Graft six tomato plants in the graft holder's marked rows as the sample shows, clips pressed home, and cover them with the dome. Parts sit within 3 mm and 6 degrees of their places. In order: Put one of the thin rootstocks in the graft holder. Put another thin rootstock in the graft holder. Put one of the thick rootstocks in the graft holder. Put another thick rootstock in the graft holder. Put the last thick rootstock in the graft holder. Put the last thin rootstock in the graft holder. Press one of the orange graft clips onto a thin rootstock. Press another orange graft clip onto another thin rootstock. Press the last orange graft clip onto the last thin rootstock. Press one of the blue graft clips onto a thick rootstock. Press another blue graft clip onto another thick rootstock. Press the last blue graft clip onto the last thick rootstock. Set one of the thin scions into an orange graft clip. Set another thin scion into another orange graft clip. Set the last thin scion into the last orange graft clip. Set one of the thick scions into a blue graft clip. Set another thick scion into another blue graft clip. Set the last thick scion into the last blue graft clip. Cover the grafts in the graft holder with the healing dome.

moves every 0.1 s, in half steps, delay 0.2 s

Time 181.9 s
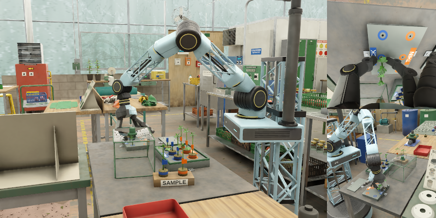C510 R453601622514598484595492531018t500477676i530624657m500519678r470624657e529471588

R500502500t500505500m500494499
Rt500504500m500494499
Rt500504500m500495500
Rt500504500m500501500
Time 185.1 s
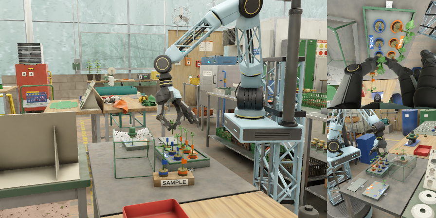C510 R510572563514598484595491531000t500486676i530609669m500510678r470609669e593435584

hold
hold
hold
hold
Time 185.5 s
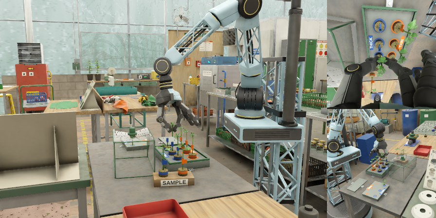C510 R510573563515598484595491531000t500486676i530610668m500509679r470610668e592436582

hold
R502512501501500498500
R503524500
R503530500
R502526501
R500520503
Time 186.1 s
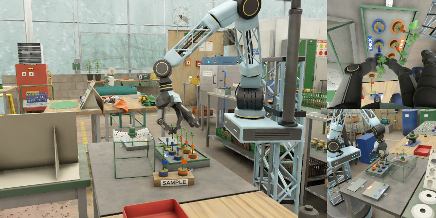C510 R511577563516598484594490531000t500486676i530610668m500509679r470610668e591437581

R499516502
R500512500
R500510500
R500508500
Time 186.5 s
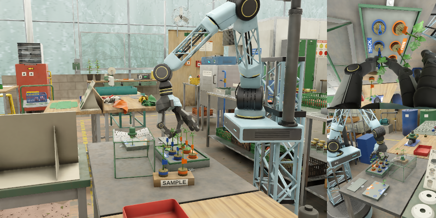C510 R511581563516598484594490531000t500486676i530610668m500509679r470610668e588439578

R500506500
hold
hold
R500500500
